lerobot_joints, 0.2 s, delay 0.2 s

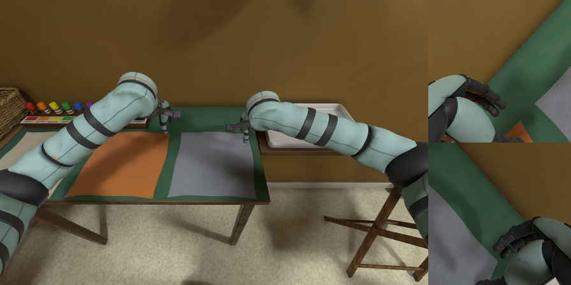R joints 81 46 -62 96 71 -92 96, 624 -102 40, 0 0 -100, 100 0 0, 40, tips 13 13 104, 18 66 106, 4 66 105. L joints 68 44 -36 101 74 -110 87, 621 152 85, 0 1 -100, -100 -1 0, 41, tips 13 -12 105, 17 -66 105, 3 -66 105. Torso joints 146. Base. Head 0 34. Camera 217 0 470, 65 0 -76, 0 -100 0
{"right_j1.pos": 80.7, "right_j2.pos": 46.0, "right_j3.pos": -61.8, "right_j4.pos": 96.3, "right_j5.pos": 71.1, "right_j6.pos": -92.1, "right_j7.pos": 95.6, "right_grip.pos": 50, "right_thumb_x.pos": 12.9, "right_thumb_y.pos": 12.8, "right_thumb_z.pos": 104.5, "right_index_x.pos": 17.7, "right_index_y.pos": 65.8, "right_index_z.pos": 105.6, "right_middle_x.pos": 3.5, "right_middle_y.pos": 65.7, "right_middle_z.pos": 105.1, "left_j1.pos": 68.2, "left_j2.pos": 43.8, "left_j3.pos": -36.2, "left_j4.pos": 100.7, "left_j5.pos": 73.9, "left_j6.pos": -110.4, "left_j7.pos": 87.5, "left_grip.pos": 50, "left_thumb_x.pos": 13.1, "left_thumb_y.pos": -12.3, "left_thumb_z.pos": 104.7, "left_index_x.pos": 17.4, "left_index_y.pos": -65.7, "left_index_z.pos": 105.3, "left_middle_x.pos": 3.4, "left_middle_y.pos": -65.5, "left_middle_z.pos": 104.9, "t1.pos": 145.5, "forward.pos": 0.0, "left.pos": 0.0, "turn_left.pos": 0.0, "pan.pos": 0.1, "tilt.pos": 34.3}

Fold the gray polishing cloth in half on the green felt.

{"right_j1.pos": 79.1, "right_j2.pos": 45.1, "right_j3.pos": -62.4, "right_j4.pos": 95.0, "right_j5.pos": 68.4, "right_j6.pos": -90.0, "right_j7.pos": 94.8, "right_grip.pos": 51, "right_thumb_x.pos": 12.9, "right_thumb_y.pos": 12.4, "right_thumb_z.pos": 104.3, "right_index_x.pos": 17.6, "right_index_y.pos": 66.1, "right_index_z.pos": 105.4, "right_middle_x.pos": 3.6, "right_middle_y.pos": 65.9, "right_middle_z.pos": 105.1, "left_j1.pos": 68.6, "left_j2.pos": 35.3, "left_j3.pos": -41.2, "left_j4.pos": 93.7, "left_j5.pos": 64.4, "left_j6.pos": -104.6, "left_j7.pos": 87.2, "left_grip.pos": 51, "left_thumb_x.pos": 13.2, "left_thumb_y.pos": -13.3, "left_thumb_z.pos": 104.7, "left_index_x.pos": 17.3, "left_index_y.pos": -65.7, "left_index_z.pos": 105.3, "left_middle_x.pos": 3.3, "left_middle_y.pos": -65.6, "left_middle_z.pos": 104.9, "t1.pos": 145.5, "forward.pos": -0.1, "left.pos": -0.1, "turn_left.pos": 0.0, "pan.pos": 0.1, "tilt.pos": 34.3}
